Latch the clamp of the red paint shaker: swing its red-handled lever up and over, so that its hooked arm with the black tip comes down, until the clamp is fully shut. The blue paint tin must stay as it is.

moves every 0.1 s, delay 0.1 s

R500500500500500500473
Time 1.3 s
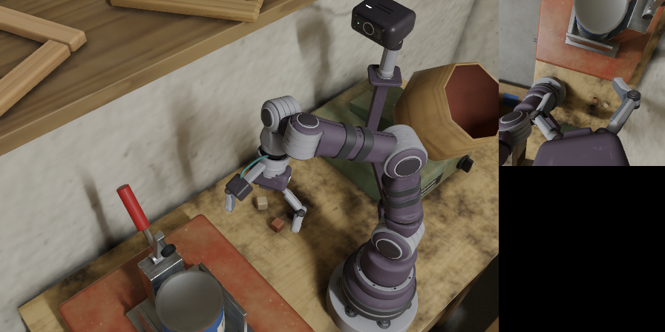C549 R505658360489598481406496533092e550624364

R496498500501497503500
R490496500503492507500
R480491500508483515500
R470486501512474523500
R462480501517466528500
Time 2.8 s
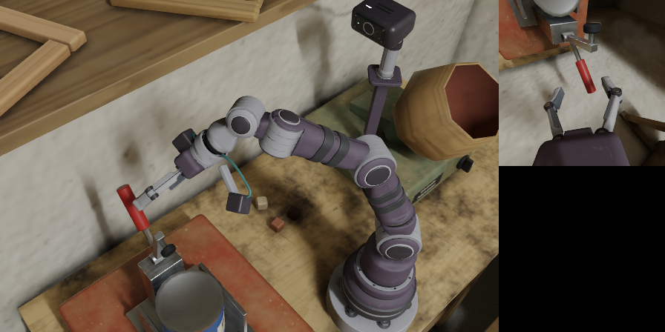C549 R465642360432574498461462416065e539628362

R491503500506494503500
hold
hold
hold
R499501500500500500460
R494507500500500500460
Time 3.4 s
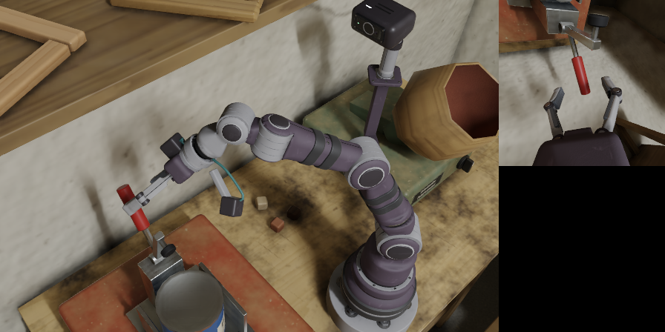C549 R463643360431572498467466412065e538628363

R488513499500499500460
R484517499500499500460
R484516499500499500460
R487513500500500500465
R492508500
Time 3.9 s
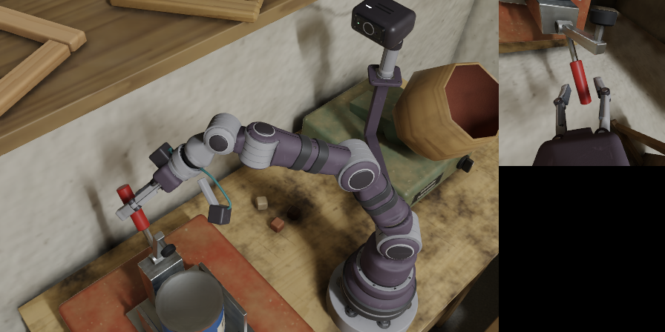C549 R458648360431572497467466412032e534631363

R496504500
R498502500501499501500
R501500498502498502500
R503498496504495504500
R507495491507491506500
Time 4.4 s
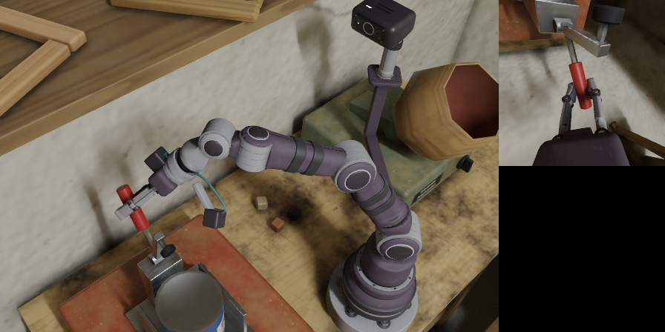C549 R457649360429571498469466411019e535630363

R511493486511486509500
R515492482516481510500
R518493479520479511500
R519495477524478509500
R520498476526478508500
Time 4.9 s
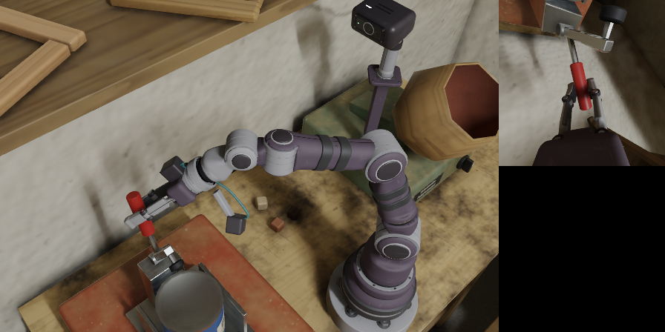C549 R462646353421561494495484401019e546625363

R520501476529479506500
R519504477531480505500
R519507477532482504500
R518510478534484503500
R517511480533487502500
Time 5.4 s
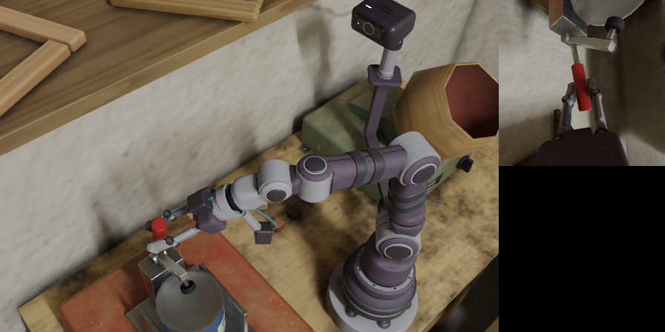C549 R470647344417556498521526406020e554624360

R514512484530490501500
R511511487526493501500
R509509490521496500500
R506507493516498501500
R503503497510499501500
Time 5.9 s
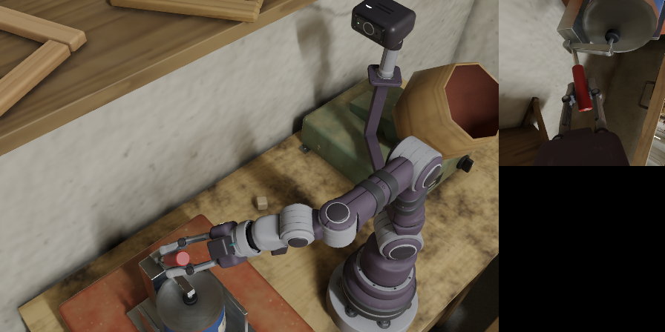C549 R475652338416553509529558424019e552624358

hold
hold
hold
hold
R502500499500500499540
R504499499500500499540
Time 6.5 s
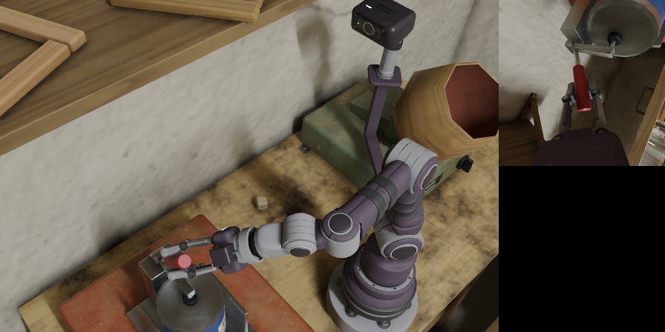C549 R475652338416553511529561427019e552624358

R507497498500500500540
R510494498500501500540
R518489497500501500540
R528482496500500500540
R539475495500500500540
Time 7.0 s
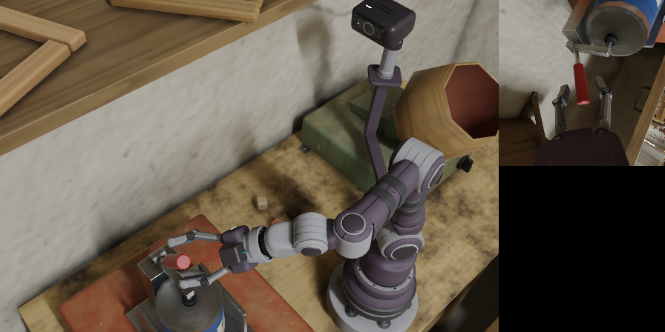C549 R480649337416553511529561427054e556624358

R547471494500500500539
R549470493
R545472493
R531480495
R517490497
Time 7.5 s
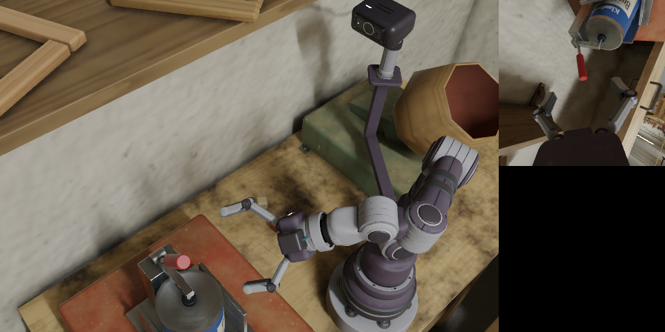C549 R498638335416553511529562427092e566624359

hold
hold
hold
hold
hold
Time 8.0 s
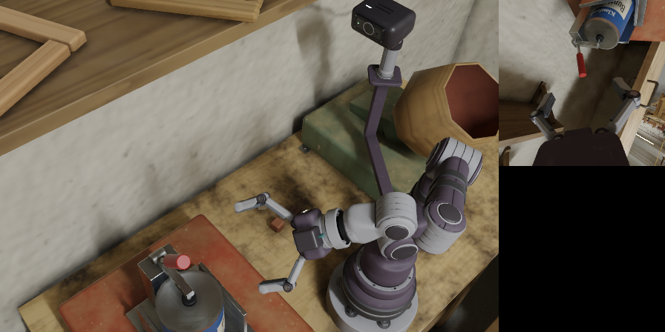C549 R499637335416553511529562427092e566624358

hold
hold
hold
hold
hold
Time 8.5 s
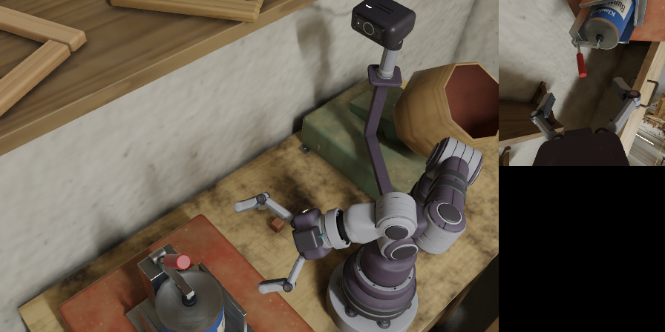C549 R499637335416553511529562427092e566624358

done
